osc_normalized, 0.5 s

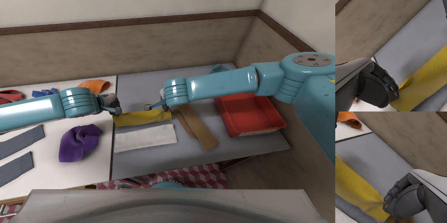R 460 10 85, -9 3 -100, 99 14 -8, 0, tips 15 41 123, 20 55 125, 4 56 124. L 435 214 88, -6 -5 -100, -99 -11 6, 0, tips 15 -42 123, 21 -55 125, 4 -55 124. Base. Head 0 57. Camera 143 0 554, 54 0 -84, 0 -100 0

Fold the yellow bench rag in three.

[0.122, 0.015, -0.084, -0.015, 0.098, 0.000, 0.99, 0.000, 0.000, 0.000, 0.000, 0.000, 0.000, 0.000, 0.000, 0.000, 0.136, 0.023, -0.075, -0.010, 0.105, 0.000, 1.00, 0.000, 0.000, 0.000, 0.000, 0.000, 0.000, 0.000, 0.000, 0.000, 0.000, 0.000, 0.000, 0.000, 0.000]
